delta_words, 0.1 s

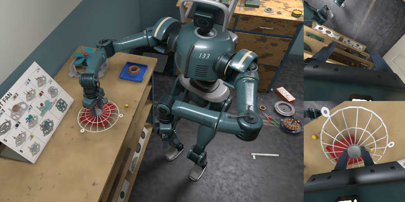R -286 933 761, 0 100 0, -44 0 -90, 39. L 43 919 609, 0 100 0, -4 0 -100, 110. Base. Camera 1065, -1 75 66, 100 2 0

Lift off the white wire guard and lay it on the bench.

R right 16 down 9 near 50 tipaway 0 close 38 L right 0 tipaway 0
